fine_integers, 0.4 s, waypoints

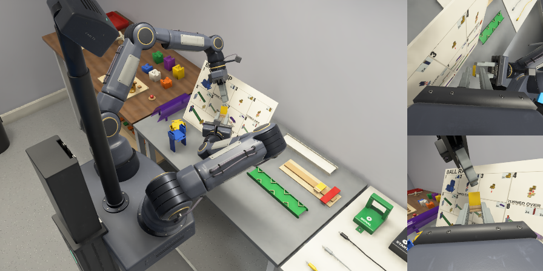R 527 78 978, 82 58 -4, 58 -82 0, 27. L 563 105 1035, -17 -55 -82, -71 -51 49, 20. Base. Camera -272 -768 2015, 45 55 -70, 77 -64 -1
52698,7803,97799,-19089,-6075,-18403,2684,56350,10522,103467,22991,-10502,1111,1970,0,0,0

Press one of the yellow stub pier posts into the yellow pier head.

52668,7774,97827,-19097,-6077,-18398,0,54950,9709,100489,22983,-10534,1210,1970,0,2,-1
